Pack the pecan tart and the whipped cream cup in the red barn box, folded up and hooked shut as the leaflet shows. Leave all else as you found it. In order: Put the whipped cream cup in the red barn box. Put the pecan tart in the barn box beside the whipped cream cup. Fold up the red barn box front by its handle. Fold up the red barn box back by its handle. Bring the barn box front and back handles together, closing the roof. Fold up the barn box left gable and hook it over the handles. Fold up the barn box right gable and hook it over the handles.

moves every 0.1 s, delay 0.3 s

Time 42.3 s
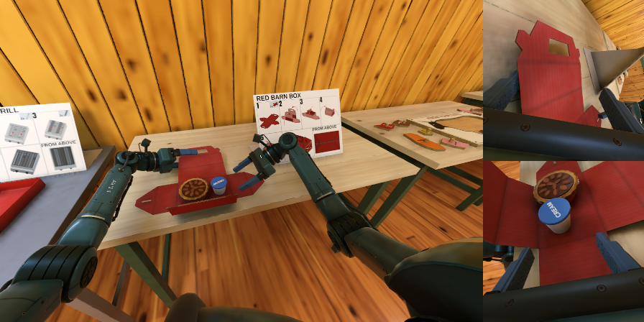C536 R497602364420557480477501597090e566594308 L448599391568538563565429472110e421582282

R474511497
R474514496
R482513497
R489512498
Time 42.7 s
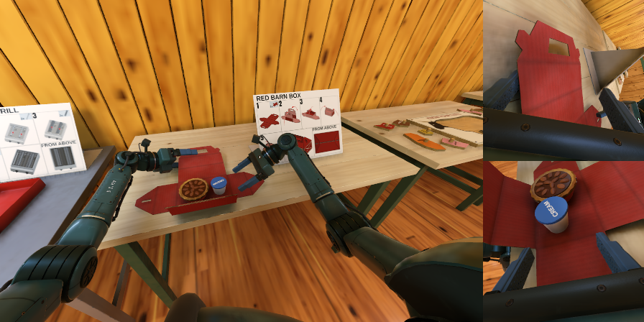C536 R493603363420557481477500597090e563595307 L448599391568538563565429472110e421582282

R493511499 L501498499500502500491
R497507499 L505485494502507503500
L508472490505512506484
R501507499 L507472487507514508500
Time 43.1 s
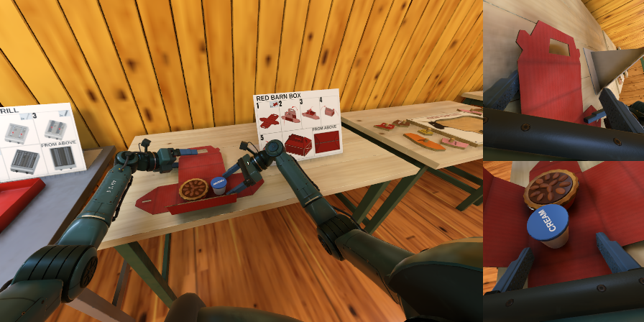C536 R486608362420557481477500597090e560597307 L448599391568538563565429472110e421582282

L504481486507514509490
L500487486508513509500
L500490486508513509490
L500492487508513509500
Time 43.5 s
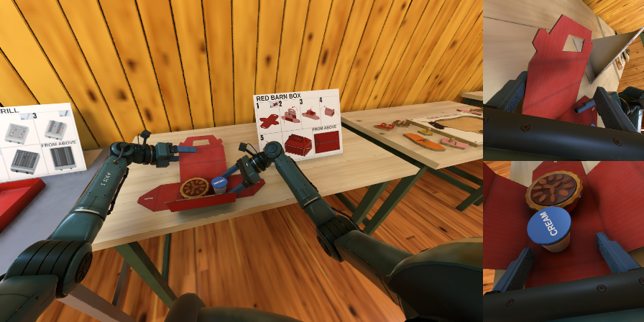C536 R485608362419556481477499597090e560597307 L451589386575541553565440454083e418579283

L500492488508513509489
L500493489508513509500
L501492490509514508490
L502492492509514508500
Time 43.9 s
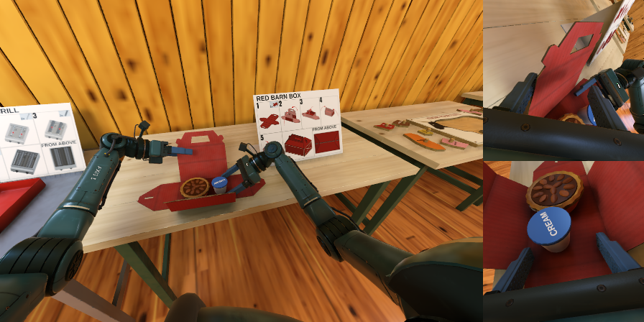C536 R485608362419556481477499597090e560597307 L450585380578545544562455435065e415576283

L502494492508514508490
L502493493508514508500
L503493494509513508485
L505492496509513507500
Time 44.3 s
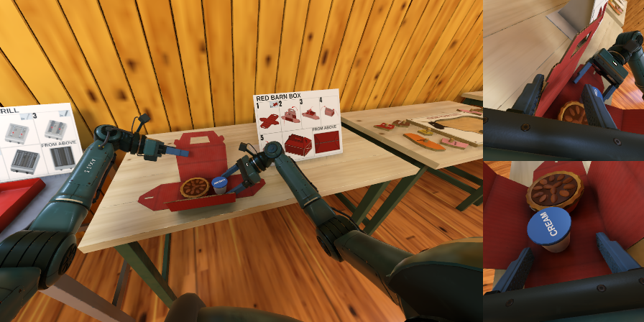C536 R485608362419556481477499597090e560597307 L451582376580549535553470420051e414572285

L506491497509514507481
L508491499509514507500
L508491500509513506500
L505495501505508504500
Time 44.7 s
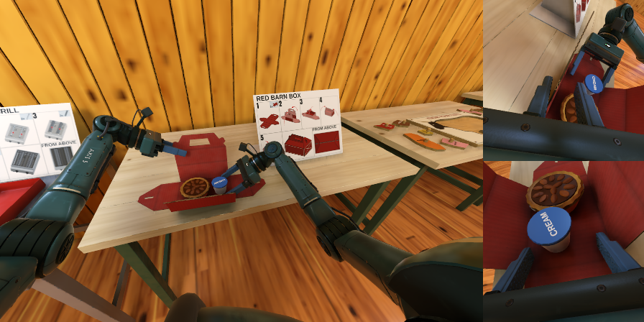C536 R485608362419556481477499597090e560597307 L453578374580554524536489407023e416566288

hold
hold
L499501501500500500482
hold
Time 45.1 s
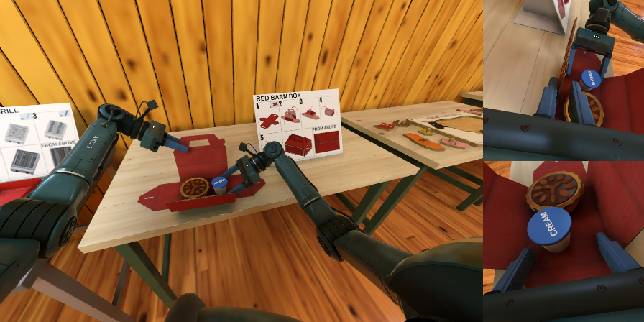C536 R485608362419556481477499597090e560597307 L455576374580557519524498403018e418560291

hold
hold
hold
hold
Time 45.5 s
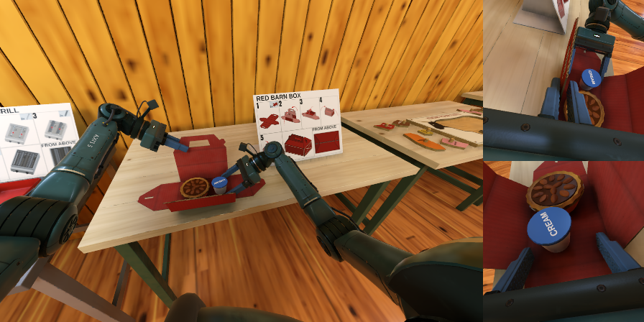C536 R485608362419556481477499597090e560597307 L455576374580557519524499403003e418560291

L501500500501499500500
L502501496507499502500
L503502492513499503500e489535484
L504504488513500503500
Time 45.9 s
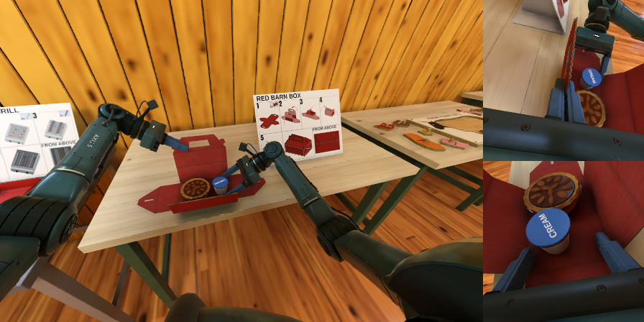C536 R485608362419556481477499597090e560597307 L455576374580557518523499403002e418561290

L505506485508500502500
L506511481498500500500
L507516478489500498500
L507523479488500497500
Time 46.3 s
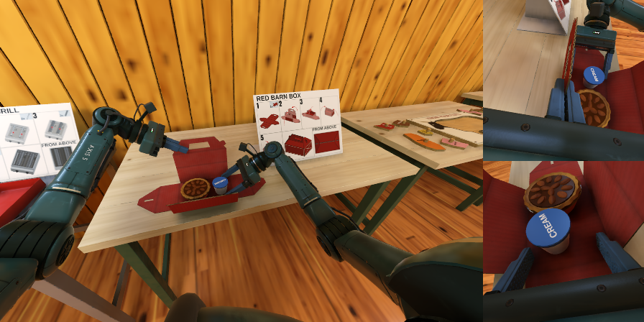C536 R485608362419556481477500597090e560597307 L456576370578556528524515404002e413574284

L506529483491500498500
L505534487493500499500
R501505500 L505530490495500499500
R501499499 L504519494
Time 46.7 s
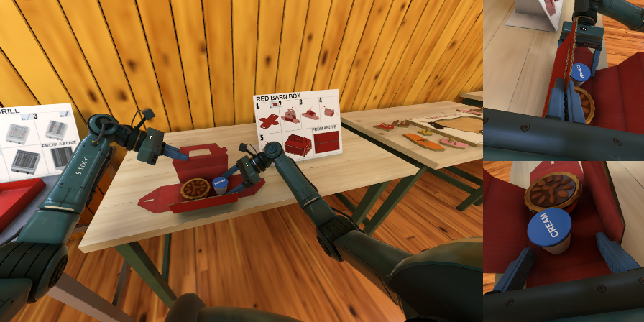C536 R485608362419556481477499597090e560597307 L458581360579557523524505403002e411580279

R503492500 L502509498498500500500
R517484505
R532480508501500500503
R536479504503500501500
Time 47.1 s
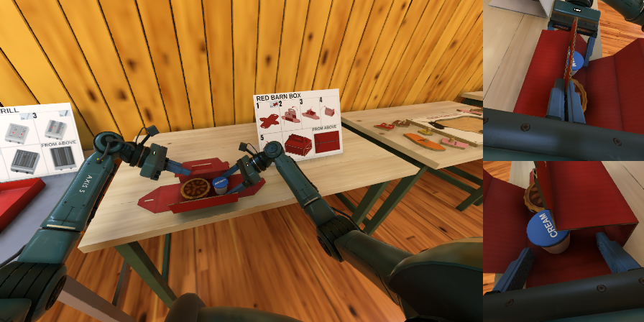C536 R486608362420557481477500597090e560596307 L459588356580557521524501403002e411584275

R530479494505499502505
R522478481508499503500 L501503501499500500500
R515478470512499504506
R512477465513499505500
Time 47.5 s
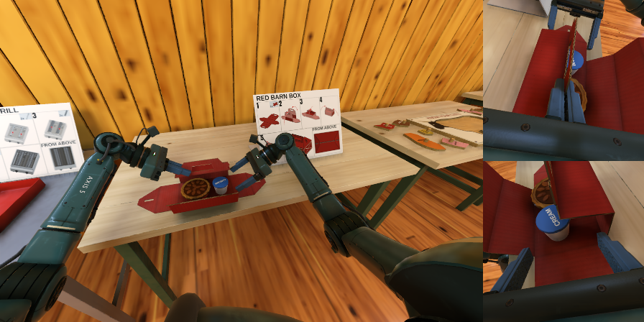C536 R498599363420557483477497597097e569595307 L459588356580557520524501403002e411584275

R511477464513499505506
R511476463514499506500
R510478465513498505500
R507486478508498503500
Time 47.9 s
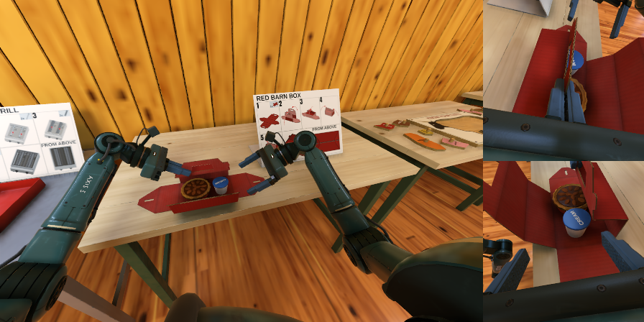C536 R505588348416554493477476594110e578601297 L459588356580557520524501403002e411584276

hold
hold
hold
hold
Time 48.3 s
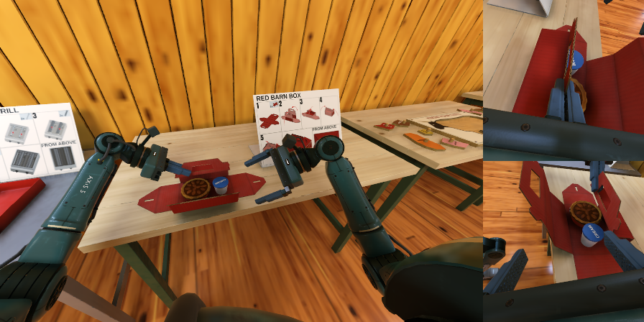C536 R508582339414551498477463590110e583603290 L459588356580557520524501403002e411584276

hold
R479501492500501500500
R458501485500502500500e477509501
R450500484500502500500
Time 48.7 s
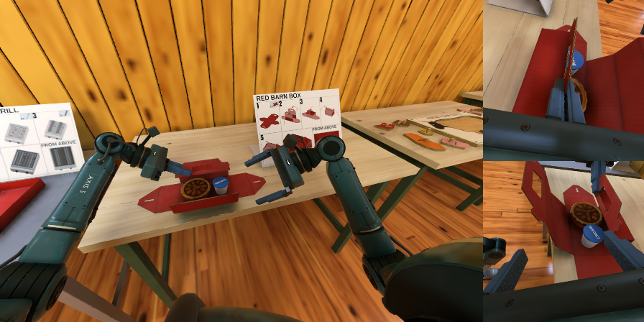C536 R507582339414550498477464590110e583603290 L459588356580557520524501403002e411584276

R455498491500502500500
R465493509
R475490526
R480488535500498500500
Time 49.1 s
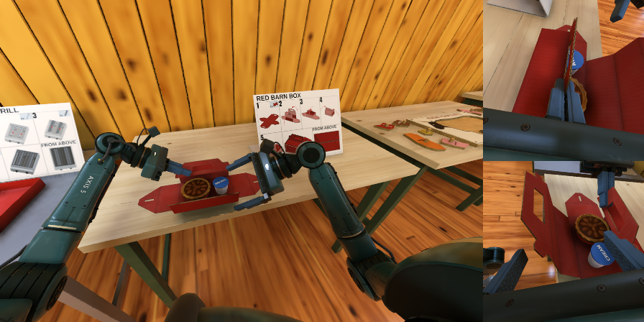C536 R489582333414550500479464591110e572606292 L459588356580557520524501403002e411584276

R481489536500496498500
R479492534501493496500
R478495530500491495490
R483499523497493494500
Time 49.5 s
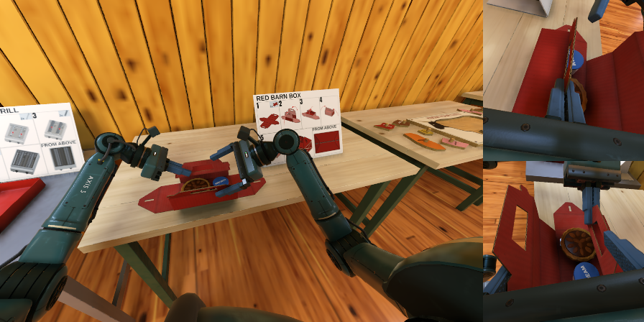C536 R479577346414551498476464590110e563599304 L459588356580557520524501403002e411584276

R489501515495497494477
R494504508492502494500
R498506503489506494475 L500500501
R500507501488507494500 L500493503
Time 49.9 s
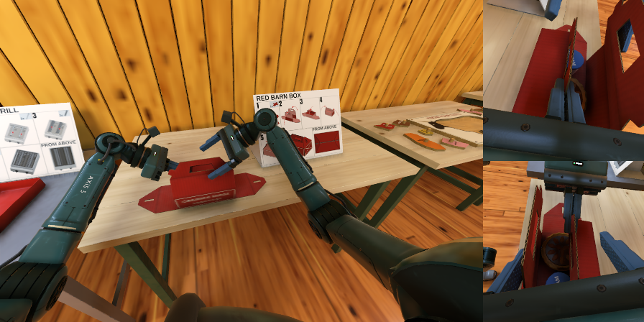C536 R472577356420559486464472589087e554588314 L459588356580557520524501403002e411584276

R500506501488507495475 L500486505
R500507501488507495500 L501482507
R500507500489506495500 L501483506500500500528
R500504500494504496500 L501489504
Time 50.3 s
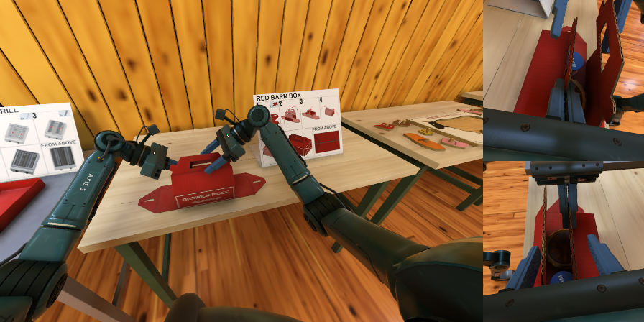C536 R472579357423562484470489595058e551586316 L459585358580557520524500403002e411582277

R500501500498502498500
hold
L500500500
hold
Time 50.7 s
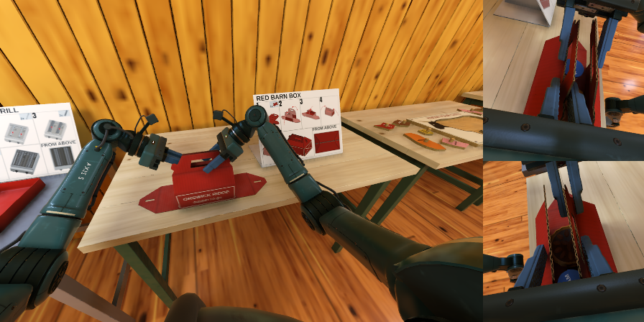C536 R472581357426564482476500597050e550585316 L459580359580557520524500403021e411579280

L497498499
L484489496
R500500500500500500490 L471479493e488490499
R500501502500500500490 L463477491e485489497
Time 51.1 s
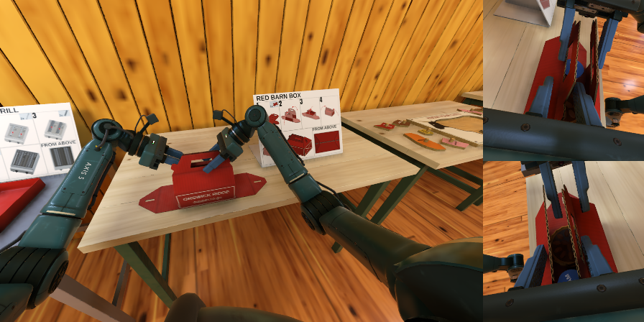C536 R472581357426564482476500597050e550585316 L459580359580557520524500403030e411579279

R499501504500500500490 L462483490e484491495
R499501505500500500490 L461494488500500499500
R499501504500500500490 L460504486500499498500
R499506503500500500490 L459511485500499498500
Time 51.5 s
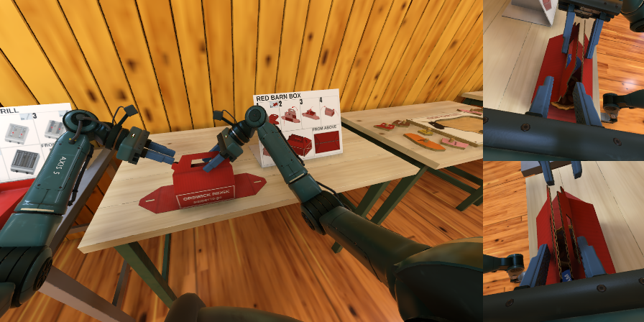C536 R472581358426564482476500597037e550585316 L445572356580557520524501403030e405575278

R499512501500500500490 L459513486500499498500
R500517500500500500490 L459513486500498498500
R500519500 L462513487500498498500
R500520500 L476509492
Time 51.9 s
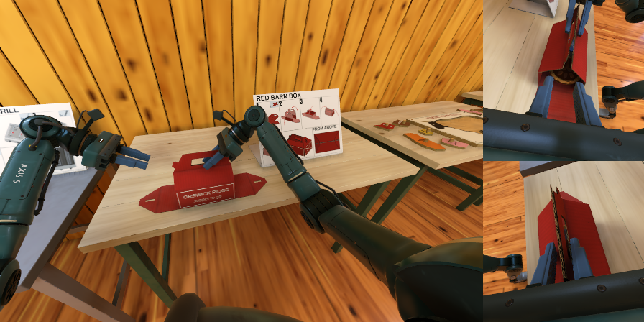C536 R471583359425564482476500597018e550585316 L427575350581554521525500403030e397576271

R500519499 L491504497
R500514499
hold
hold
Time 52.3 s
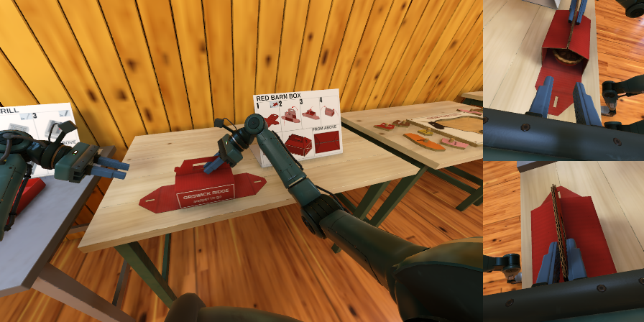C536 R471589359425564482476500597012e551588314 L417579346582553523527500404030e393577266

R500504500500500499494
R500504500500500499494
hold
hold
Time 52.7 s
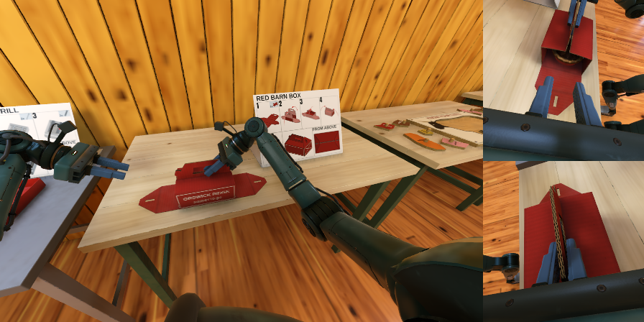C536 R471590359425564482476500597007e551588314 L417579346582553523527500404030e393577266

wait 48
R500502500
R500494500
R500484499
R500478499
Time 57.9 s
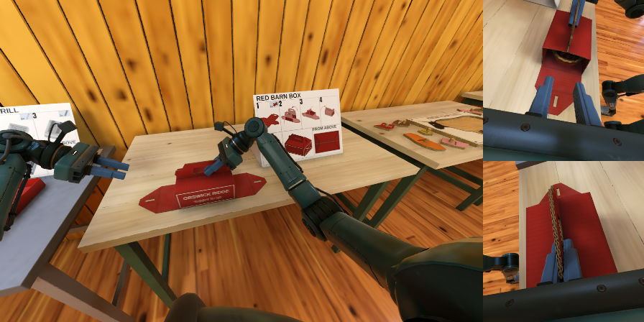C536 R471590359425564482476500597004e551588314 L417579346582553523527500404030e393577266

R500478500
R502480501499500502500
R504483501499500504500
R506485501499500505500
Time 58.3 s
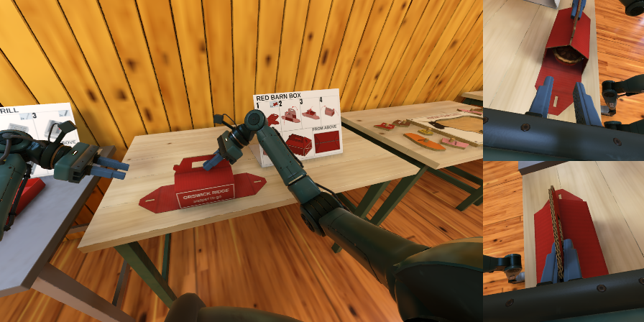C536 R471582359426564482476500597004e550585316 L417579346582553523527500404030e393577266

R505486501499500505500
R503492501
hold
R500499500500500501500
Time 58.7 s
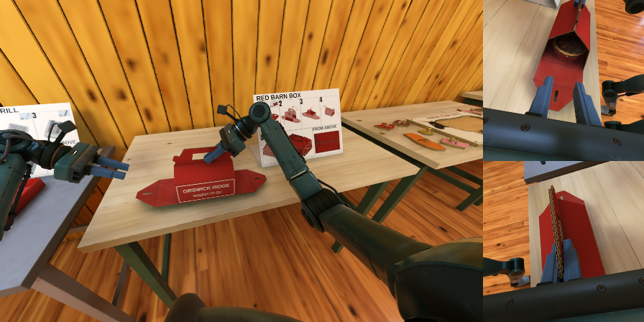C536 R473576359422559481476500597004e551584317 L417579346582553523527500404030e393577266

hold
L499502500500500500488
L492516499
L485530497500500500480
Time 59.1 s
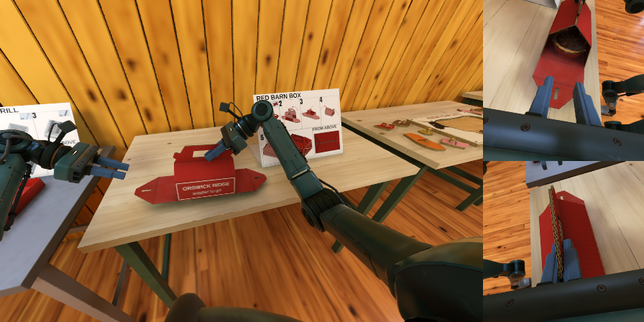C536 R474575360421558481476500597004e551584317 L417579346582553523527500404030e393577266

R500500500 L481537496
L481538496500500500490
L486536497e503508497
L491535498e505508499
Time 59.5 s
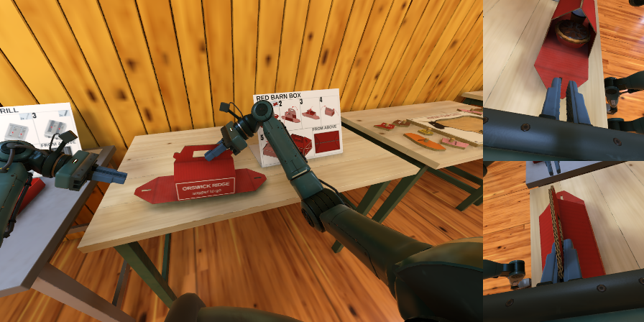C536 R474575360421558481476500597004e551584317 L412589345582553523527500404006e392579264

L498534500
L503530501
L511519503
L518506505
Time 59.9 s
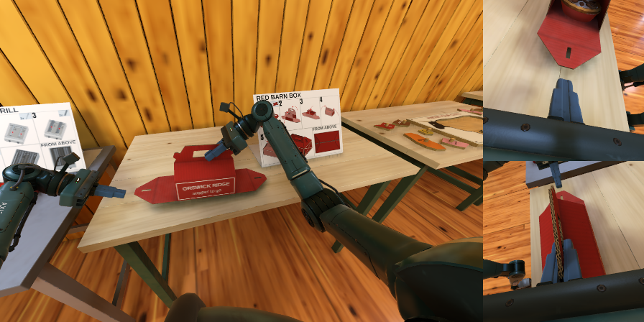C536 R474575360421558481476500597004e551584317 L408604344582553523527500404000e394582263

L526499506
R500501499 L528499506
R497510499500500498500 L521495505
R495520499501500495500 L510491502
